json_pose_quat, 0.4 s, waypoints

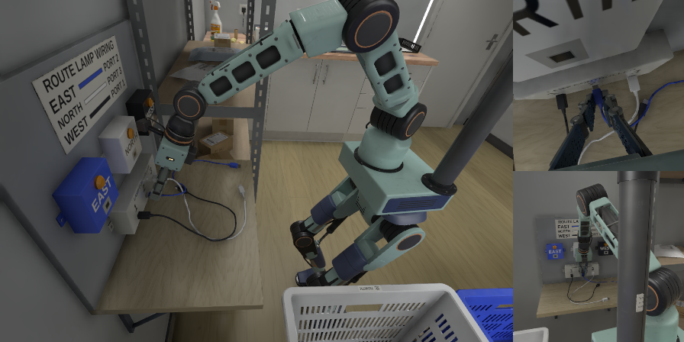R 695 53 947, 40 -4 -91, -10 -100 0, 15. Base. Camera 548 580 1426, -17 -76 -62, -98 16 7
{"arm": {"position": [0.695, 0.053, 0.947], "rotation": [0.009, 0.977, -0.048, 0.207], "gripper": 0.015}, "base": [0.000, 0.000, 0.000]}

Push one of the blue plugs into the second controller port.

{"arm": {"position": [0.713, 0.052, 0.946], "rotation": [0.008, 0.976, -0.048, 0.213], "gripper": 0.000}}
